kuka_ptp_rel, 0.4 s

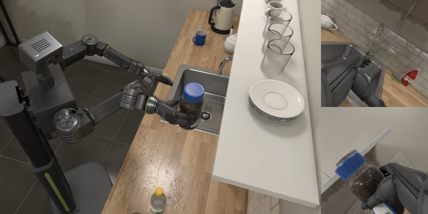R joints 92 -12 42 121 136 82 -143, 448 -483 526, 99 -14 -10, -14 -99 0, 69, tips 12 -2 105, 17 81 105, 3 78 106, -11 78 102, -24 78 91. L joints 82 35 -98 90 21 2 143, 602 -35 161, -9 -96 -26, -100 9 0, 81, tips 12 23 95, 18 -103 95, 4 -104 97, -10 -104 93, -24 -100 76. Torso joints 757. Camera 60 -933 1184, 34 57 -75, 88 -48 4

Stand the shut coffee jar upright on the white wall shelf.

R: PTP_REL {A1 14.46, A2 8.05, A3 -0.22, A4 -13.23, A5 -6.30, A6 -1.38, A7 -1.15}
R: GRIP(54.2)
R: SET_thumb({thumb_x -0.2, thumb_y -1.6, thumb_z 0.5})
L: PTP_REL {A1 -0.13, A2 -0.01, A3 0.06, A4 -0.07, A5 -0.05, A6 0.06, A7 -0.05}
